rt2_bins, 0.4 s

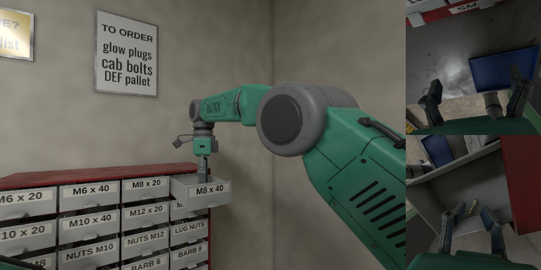R 620 -289 1434, 0 0 -100, 83 -55 0, 32. L 543 62 1052, 0 0 -100, 0 -100 0, 116. Base. Head -26 -1. Camera 126 -42 1567, 89 -45 2, -45 -89 0

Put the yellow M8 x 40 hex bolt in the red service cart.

0 128 128 123 128 128 128 185 128 128 128 128 128 128 0 128 128 128 128 128
